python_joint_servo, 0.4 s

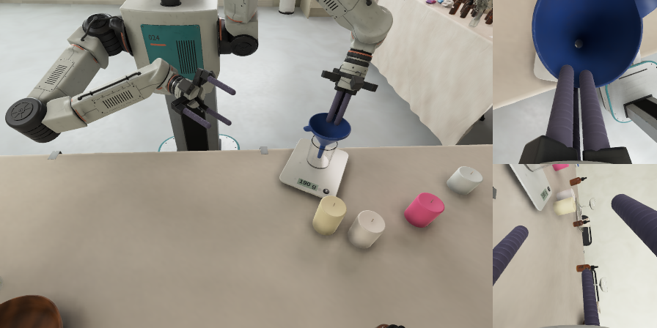R joints 68 28 99 142 -18 75 109, 435 166 164, 62 77 -14, -31 41 86, 116. L joints 155 -6 -57 118 77 -77 -67, 453 490 149, 34 -23 -91, -10 -97 21, 11. Torso joints 532. Camera 1041 182 603, -68 7 -73, 6 100 3
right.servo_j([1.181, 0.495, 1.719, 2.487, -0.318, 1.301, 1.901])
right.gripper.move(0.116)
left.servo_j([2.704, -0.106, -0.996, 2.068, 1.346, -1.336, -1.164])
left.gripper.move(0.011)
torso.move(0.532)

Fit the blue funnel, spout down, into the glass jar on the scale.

right.servo_j([1.179, 0.496, 1.718, 2.486, -0.320, 1.300, 1.902])
left.servo_j([2.679, -0.094, -0.985, 2.076, 1.356, -1.308, -1.194])
left.gripper.move(0.000)
